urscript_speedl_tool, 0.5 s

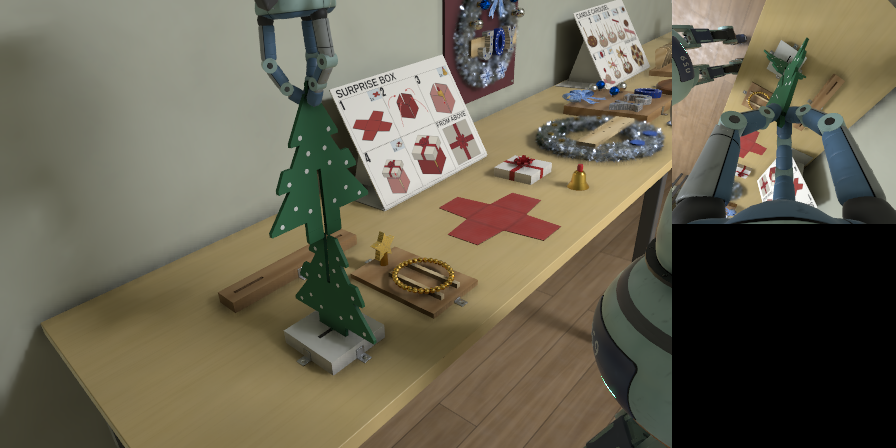R -51 146 646, 1 100 -7, -69 5 72, 2, tips 0 -11 147, 5 5 145, -7 5 144. Base. Camera 1309, -5 46 89, 100 10 0

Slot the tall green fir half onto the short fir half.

speedl(in_tool([0.000, 0.001, 0.012, 0.00, 0.00, 0.00]), a=5)
rq_move(245)
set_thumb([0.000, 0.000, 0.000])
set_index([0.000, 0.000, 0.000])
set_middle([0.000, 0.000, 0.000])
set_base([0.000, 0.000, 0.000])
